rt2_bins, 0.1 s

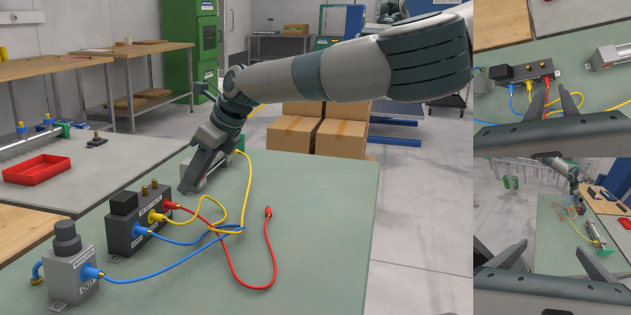R 441 -70 1149, 1 80 -60, 100 1 3, 128. L 653 560 951, 50 7 -86, 13 -99 -1, 34. Camera 132 1232 1310, 48 -81 -33, -86 -51 0

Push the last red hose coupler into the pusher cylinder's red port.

0 128 128 128 128 128 128 0 127 117 130 128 128 114 187
